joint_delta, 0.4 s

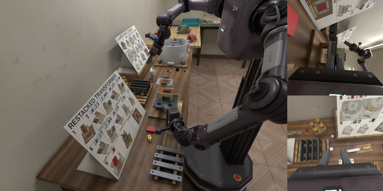R joints 90 63 -102 119 -68 -34 -23, 500 -272 193, 48 -13 -87, -27 -96 0, 35. L joints 48 55 -113 83 37 48 -29, 430 127 95, 25 -97 -5, -2 -5 100, 6. Torso joints 787. Base. Camera 514 775 629, 3 -82 -57, -100 0 -6

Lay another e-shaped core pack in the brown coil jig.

L496493501507501491494495 B500500500
